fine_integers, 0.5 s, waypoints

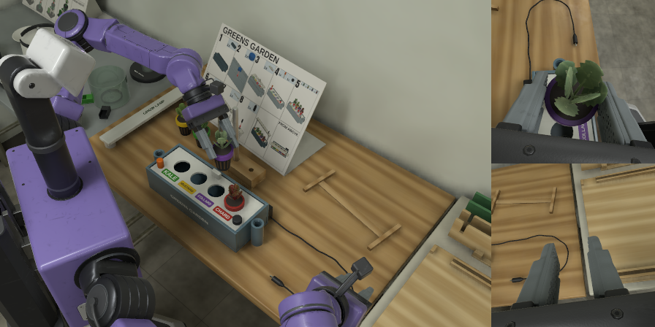R 452 -425 308, 73 30 -62, 37 -93 0, 32. L 410 43 264, 10 -73 -68, -99 -14 0, 53. Base. Camera 67 -749 1133, 31 61 -73, 89 -46 0
45221,-42481,30847,-26318,-5085,-12810,3211,41010,4346,26363,18674,-16279,8140,5288,0,0,0

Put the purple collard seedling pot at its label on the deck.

45289,-42492,30821,-26332,-5078,-12805,3211,39970,7362,16675,18381,-16504,7925,4997,3,0,1
